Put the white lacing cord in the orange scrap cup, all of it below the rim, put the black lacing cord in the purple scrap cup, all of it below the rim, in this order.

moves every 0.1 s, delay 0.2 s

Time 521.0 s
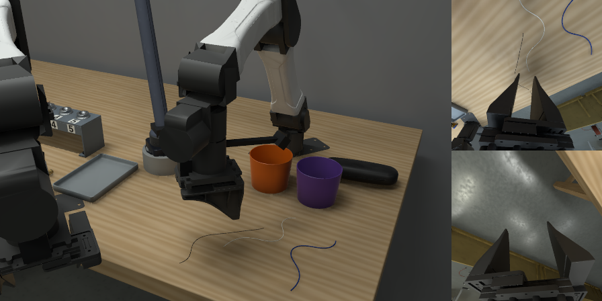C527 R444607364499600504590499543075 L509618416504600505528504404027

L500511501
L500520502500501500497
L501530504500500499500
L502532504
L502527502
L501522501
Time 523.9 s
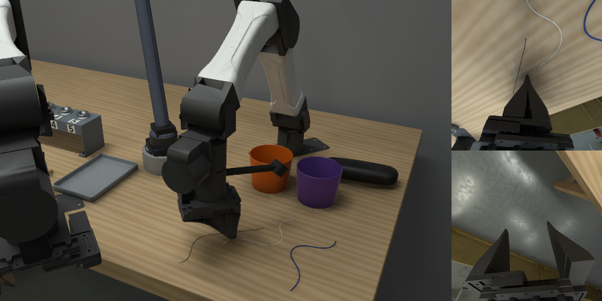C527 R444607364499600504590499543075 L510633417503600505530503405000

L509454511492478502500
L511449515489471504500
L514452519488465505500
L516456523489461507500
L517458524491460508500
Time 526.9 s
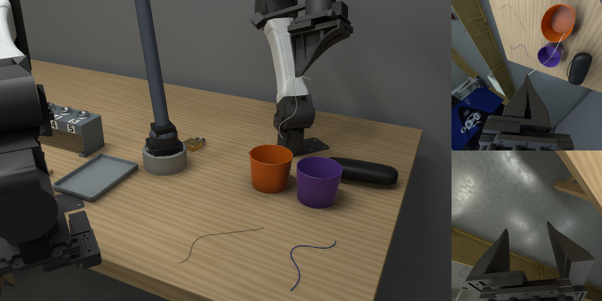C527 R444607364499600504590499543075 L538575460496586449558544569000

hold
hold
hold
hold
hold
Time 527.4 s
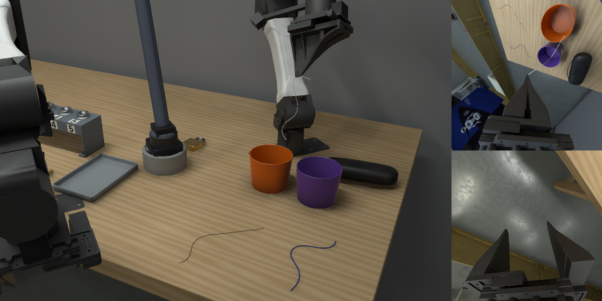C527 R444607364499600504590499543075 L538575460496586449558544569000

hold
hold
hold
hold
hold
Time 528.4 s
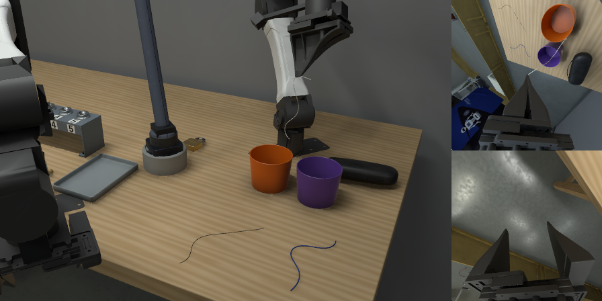C527 R444607364499600504590499543075 L538575460496586449558544569000

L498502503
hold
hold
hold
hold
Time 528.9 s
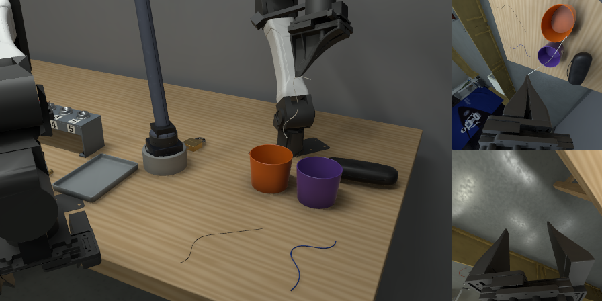C527 R444607364499600504590499543075 L538575460496586448558544569000

hold
hold
hold
hold
hold
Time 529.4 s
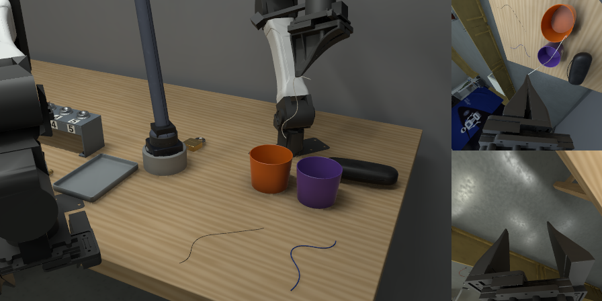C527 R444607364499600504590499543075 L538575460496586449558544569000

hold
L492505498502501502500
L485509494502502504500
L480514490501502505500
L480521488501501504500
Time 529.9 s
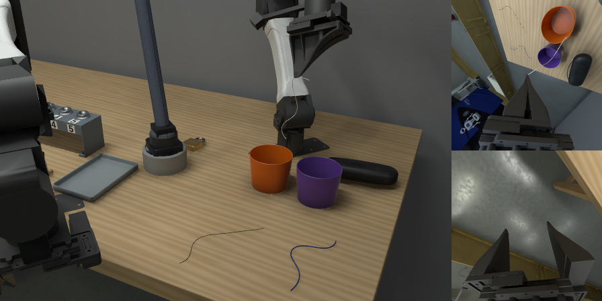C527 R444607364499600504590499543075 L537575460495586450558544569000

L487533492503500500500
L495545498507498493500
L503549505513496483500
L505547510517495475500
L506545510517495473500
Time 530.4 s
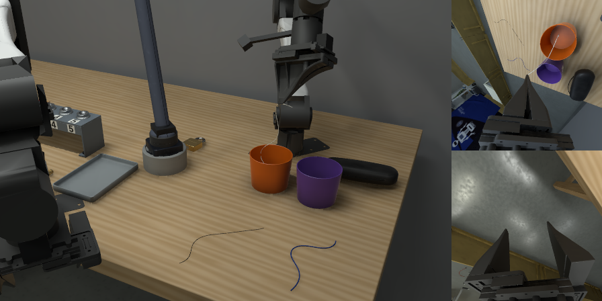C527 R444607364499600504590499543075 L531591457499591458560534572000

L505545512516495476500
L502545511513495482500
L500543510509497488500
L498539508504498493500
L497536505
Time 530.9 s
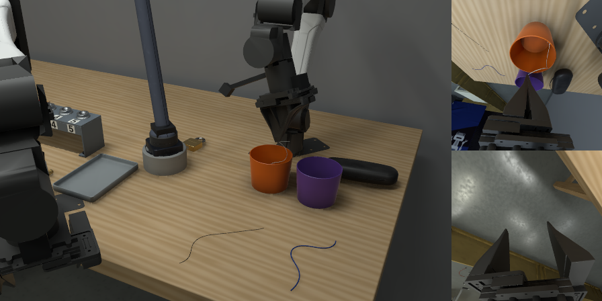C527 R444607364499600504590499543075 L533609460531592477561499579000

L497532503500499498500
L497527503
L498518502
hold
hold
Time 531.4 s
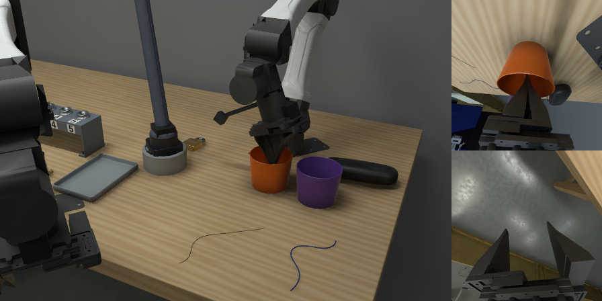C527 R444607364499600504590499543075 L531623462535591479560495580000

hold
L501502501500500499512
hold
hold
hold
L502501501
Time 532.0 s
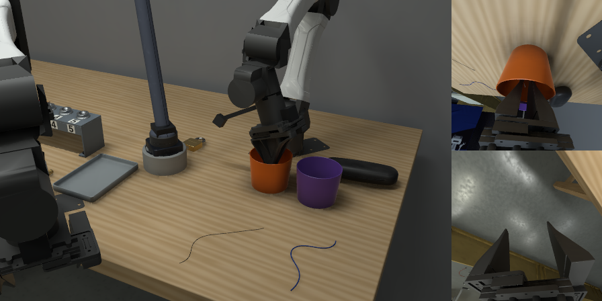C527 R444607364499600504590499543075 L531624462535591479560495580012

L502495501
L501487501500500500500
L500472500501500501500
L498461497500500503500
L499461497500499503500
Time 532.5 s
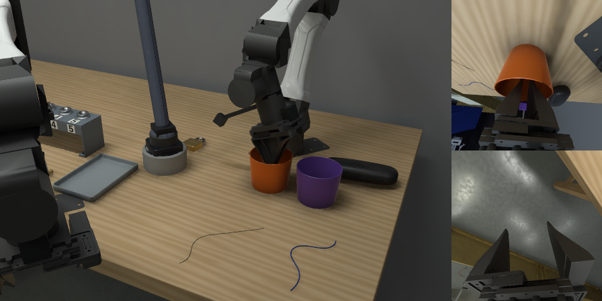C527 R444607364499600504590499543075 L532622463536591480560494580012

L500470499
L500482501
L500491500500501501500
hold
hold
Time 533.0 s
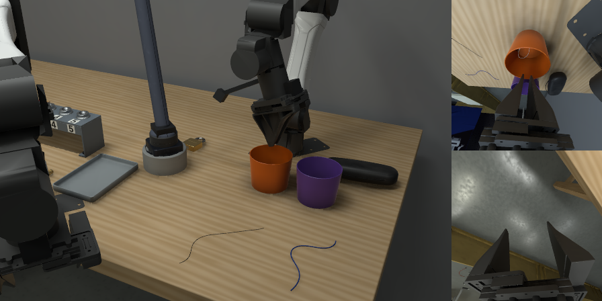C527 R444607364499600504590499543075 L531609462534592481560494580012

L496496491501496506504
L492496481502492511511
L487496463504486518500
L483499450506481522504
L482505439507477522500
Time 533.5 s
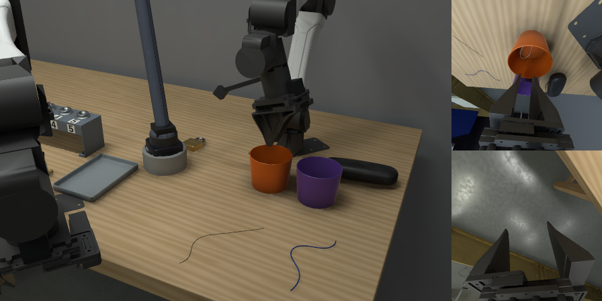C527 R444607364499600504590499543075 L530608459527595486554497584023

L483513436507476517500
L485523438506477510500
L487529444504480504500
L490527456502484501500
L493520467501488500500
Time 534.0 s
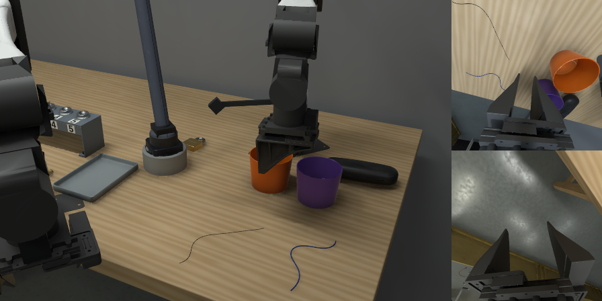C527 R444607364499600504590499543075 L522614434504600503522496598027

L496511480500493500500
hold
L498502494
hold
L498502495
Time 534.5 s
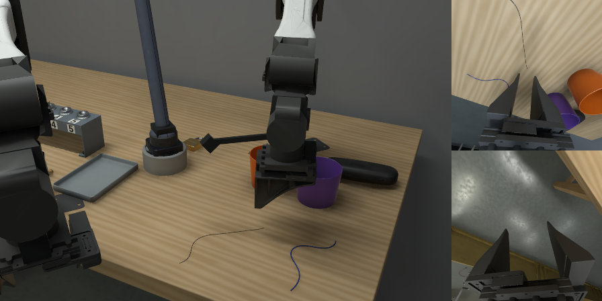C527 R444607364499600504590499543075 L520620424504600506508494599027

L496509495500499501500
L494518496500498500500
L492527497501498500500
L491532501502498500500
L493529502
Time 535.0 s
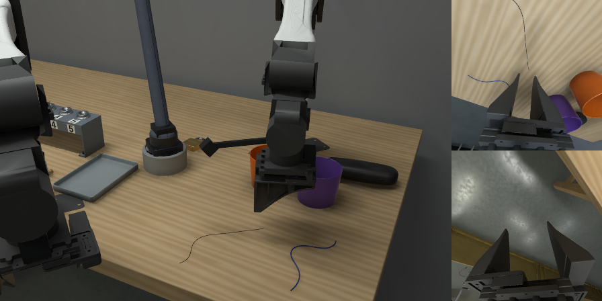C527 R444607364499600504590499543075 L519623423503600505507495600027

L496523502
L498518501
L498517501
L498517502
L498515503
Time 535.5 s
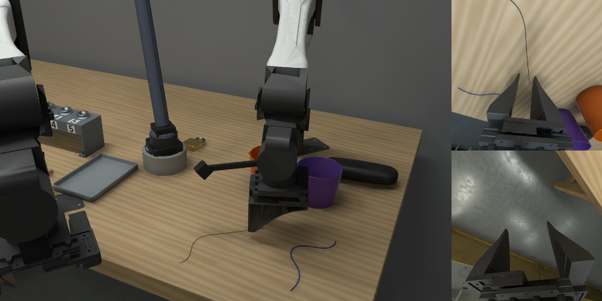C527 R444607364499600504590499543075 L517632422503600506506494600027

L498513503
L498513503502500500483
hold
hold
hold
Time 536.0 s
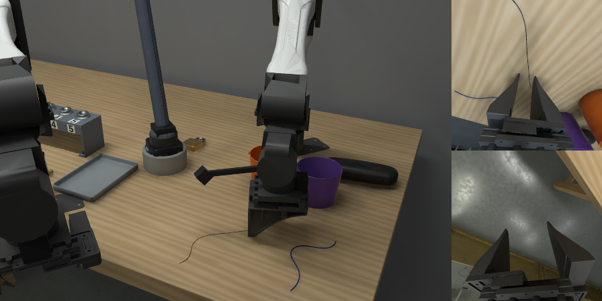C527 R444607364499600504590499543075 L517634422503600506506494600023

L498513501501499500497
hold
L498514501
hold
L498514501501499500495
hold
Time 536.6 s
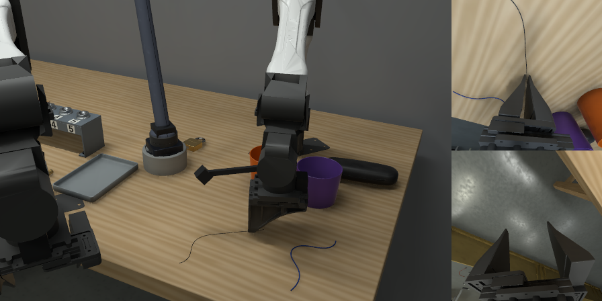C527 R444607364499600504590499543075 L517634423503600507506493600005

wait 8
L499513501
L499509501
L499503501
L501492503500500501500
L504480505498500501500
L508463507495501502500
L514449509492501503500
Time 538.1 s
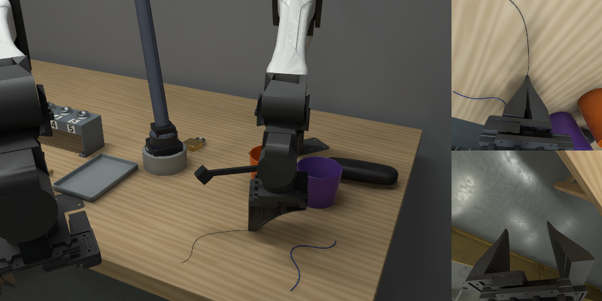C527 R444607364499600504590499543075 L517634423503600507506493600000

L521442513489501503500
L525440517487501503500
L528440521487502503500
L529443525487503502500
L529445526488503501500
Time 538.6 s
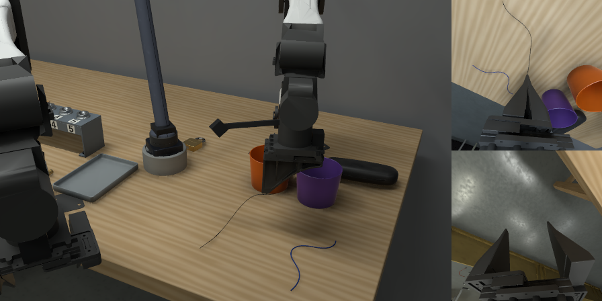C527 R444607364499600504590499543075 L524613427500600494507506600000

L530443524486503499500
L534444524486502497500
L537448527487502496500
L539457529489501494500
L538467529492501493500
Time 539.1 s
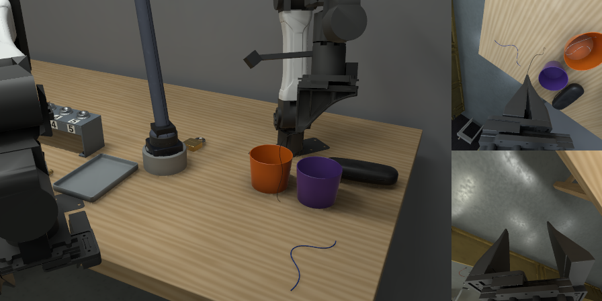C527 R444607364499600504590499543075 L541587438501596471511529595000

L533477527495501492500
L529485524497501493500
L521491518498501494500
L513494512
L506495507
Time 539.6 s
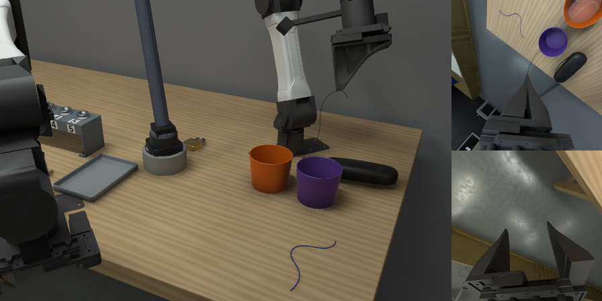C527 R444607364499600504590499543075 L557576449512592462515536592000

hold
L499497502499501499500
hold
L499497502
hold
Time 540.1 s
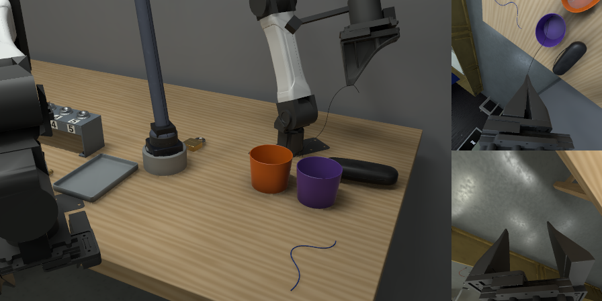C527 R444607364499600504590499543075 L560575451513592462516536592000

hold
hold
hold
hold
hold
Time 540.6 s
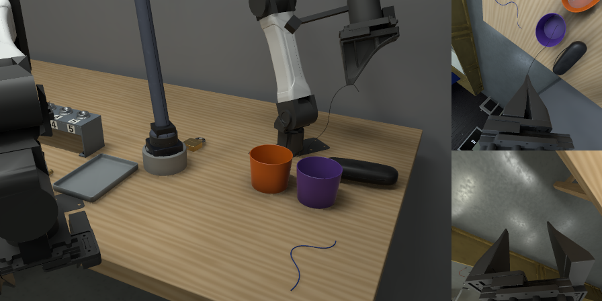C527 R444607364499600504590499543075 L560575451514591462516536592000

hold
hold
hold
hold
hold
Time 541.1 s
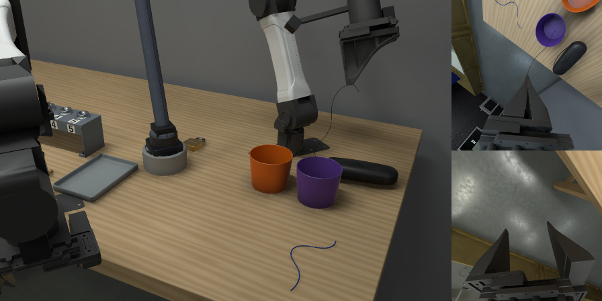C527 R444607364499600504590499543075 L560575451514591462516536592000

hold
hold
hold
hold
hold
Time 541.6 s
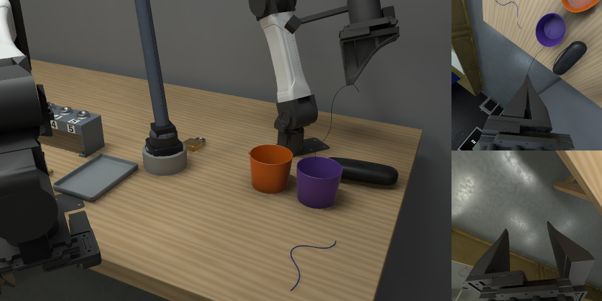C527 R444607364499600504590499543075 L560575451514591462516536592000

hold
hold
hold
hold
hold
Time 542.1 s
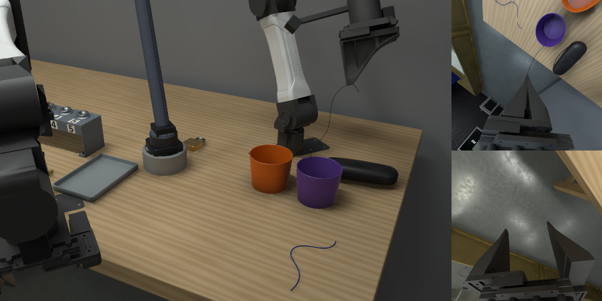C527 R444607364499600504590499543075 L560575451514591462516536592000

hold
hold
hold
hold
hold
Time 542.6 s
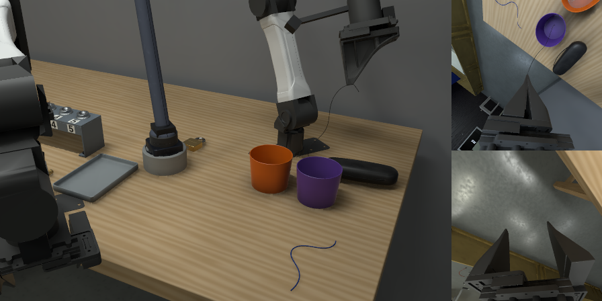C527 R444607364499600504590499543075 L560575451514591462516536592000

hold
hold
hold
hold
hold
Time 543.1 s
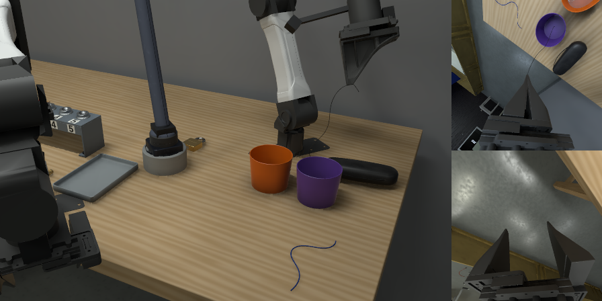C527 R444607364499600504590499543075 L560575451514591462516536592000

hold
hold
hold
hold
L505504496500501499500
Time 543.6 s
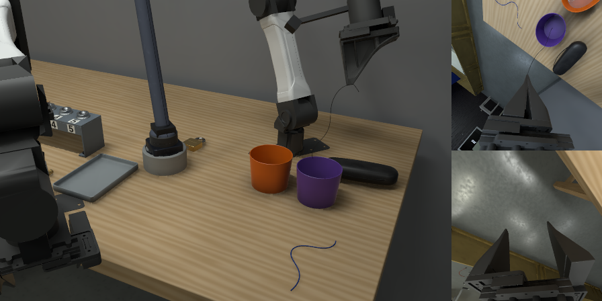C527 R444607364499600504590499543075 L560575451514591462516536592000

L509512491501500498500
L506529491504500497500
L500545496509499495500
L492553500516498491500
L486551501521497487500
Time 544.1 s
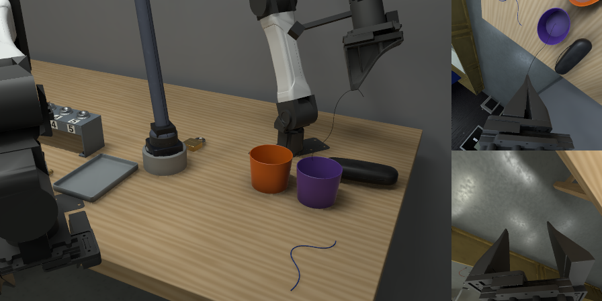C527 R444607364499600504590499543075 L562581449516592464517533593000

L485548500521497485500
L486548500518496486500
L488546501513497489500
L490543501509498492500
L493540501505499494500
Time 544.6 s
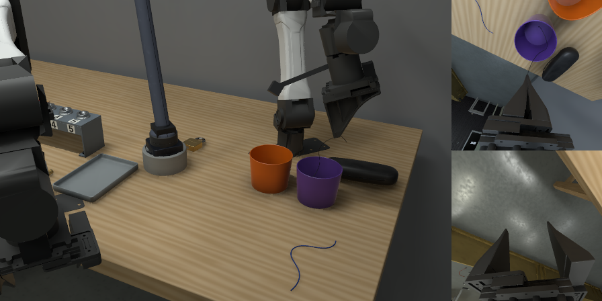C527 R444607364499600504590499543075 L557601449533594491517504598000

L494537502
L495533502501499498500
L496529502500499498500
L498520502
hold
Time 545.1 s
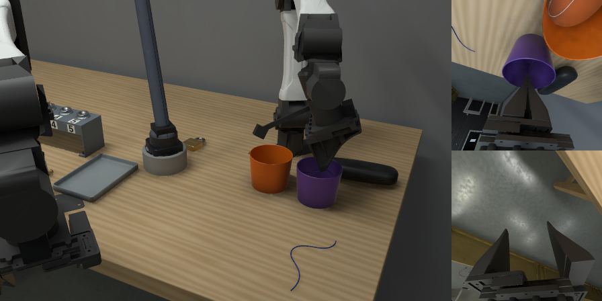C527 R444607364499600504590499543075 L553618449541591498516495599000

hold
hold
L500503501501500499512
hold
hold
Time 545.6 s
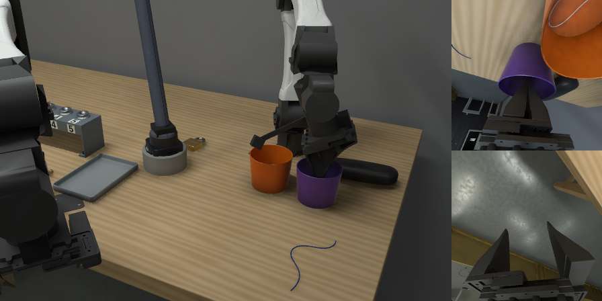C527 R444607364499600504590499543075 L552623450541591498515495599000

hold
L501498501
L501491501501499500500
L500479500501499501500
L500465497499499502500
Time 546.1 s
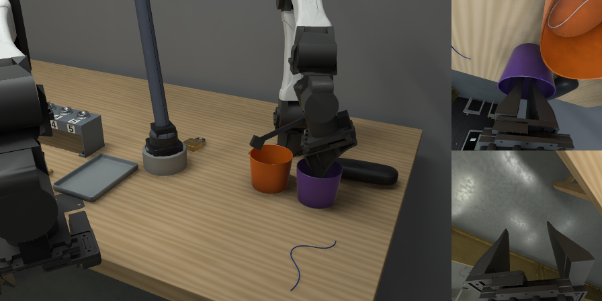C527 R444607364499600504590499543075 L552623450541591499516494599012

L500461496499500503500
L500465498
L500476500499500502500
hold
L500493500
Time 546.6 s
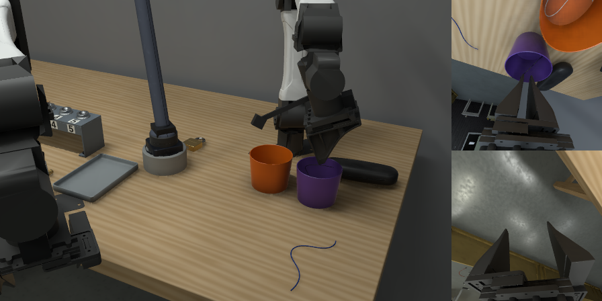C527 R444607364499600504590499543075 L552611450539592500515493599012

hold
hold
hold
hold
L502497494501503507504
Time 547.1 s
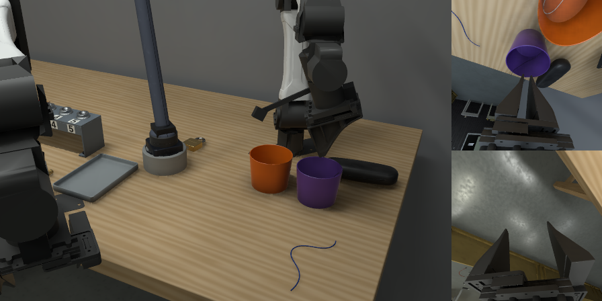C527 R444607364499600504590499543075 L552609450538592501515493599012

L505498488504507513508
L511502480505511521500
L513506477505513524500
L512510480504511520500
L508513486501507513500
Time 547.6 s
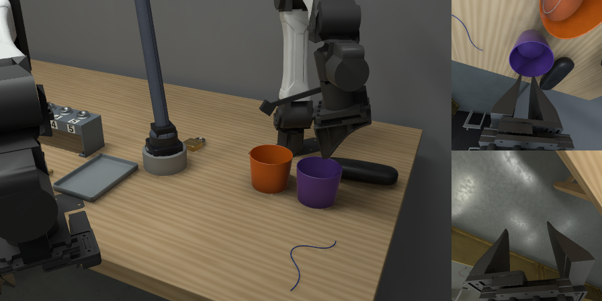C527 R444607364499600504590499543075 L554608447525597503523491597020

L505515492500503506500
L503514494499502503500
L501512498
hold
hold
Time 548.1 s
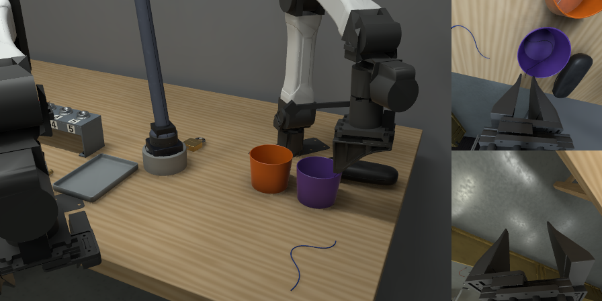C527 R444607364499600504590499543075 L557613442506600504534494594020

hold
L499507502501500501497
L498509502
L498508502501500501493
hold
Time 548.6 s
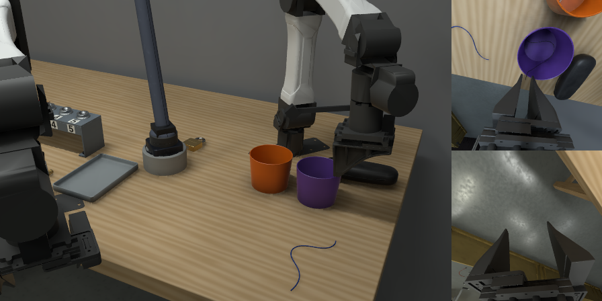C527 R444607364499600504590499543075 L557615442506600504535494594017

hold
L499504501501500501497
hold
L499504502501500501495
hold
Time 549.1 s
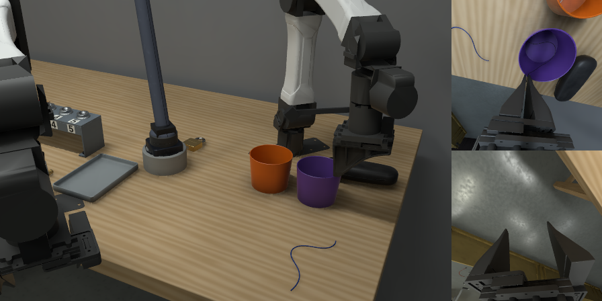C527 R444607364499600504590499543075 L557615442506600504534495594004

hold
hold
L499498504501501499500
L497494507500501497500
L494497514498501493500
L491503517495501490500
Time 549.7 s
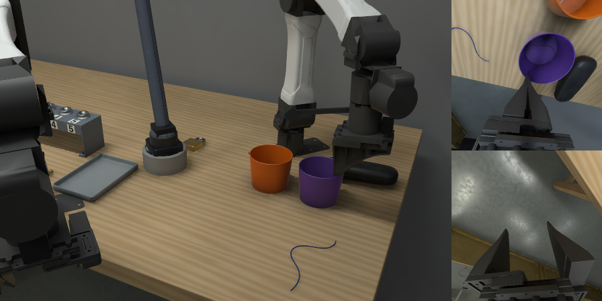C527 R444607364499600504590499543075 L556615442506600504535494594000

L491511517495501489500
L493517512496500490500
L496522508497500492500
L497523507497500494500
L498522505498500495500
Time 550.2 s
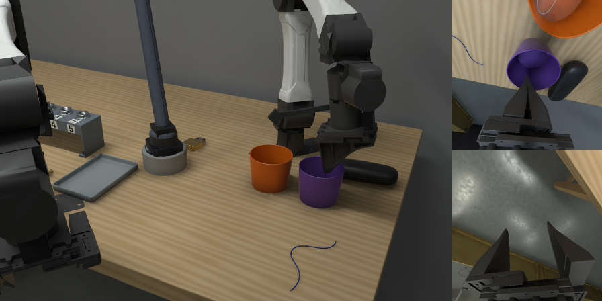C527 R444607364499600504590499543075 L553618448518598499536494593000

L499519504498499496500
L499512502498499497500
L500506502
hold
hold
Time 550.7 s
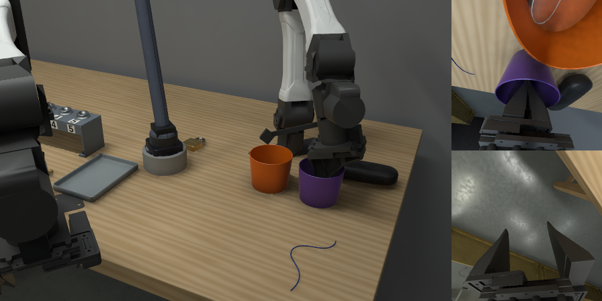C527 R444607364499600504590499543075 L552627450525597496535494593000

L500501500499500499516
hold
hold
hold
L501499501499500499505
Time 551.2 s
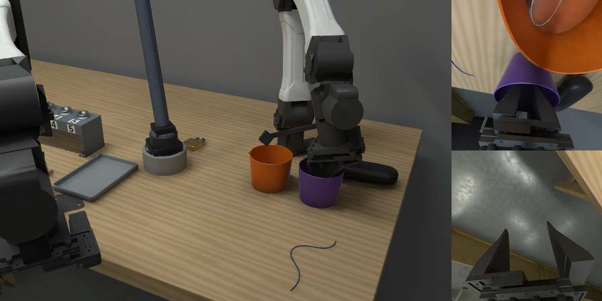C527 R444607364499600504590499543075 L552628450525597496535494593016

L501493501
L501486502500500499503
L501476502
L502467499499500500500
L502459497499500502500
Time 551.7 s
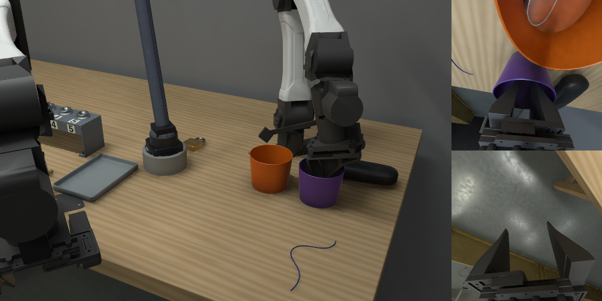C527 R444607364499600504590499543075 L552624451525597498535493593024

L502456498500500503500
L503461499500500503500
L502470500500500502500
L501482500
L500490499500500501500
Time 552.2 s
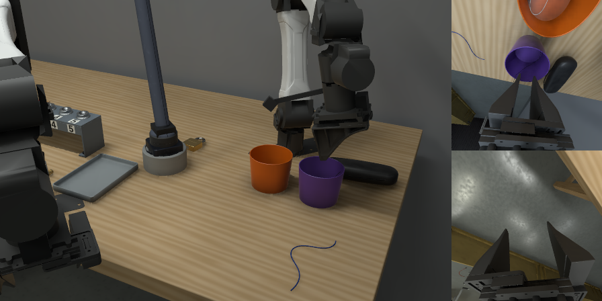C527 R444607364499600504590499543075 L553608451522598498535494594024

hold
hold
L502501497498507500500
L504504495496514499497
L505508492493523497500
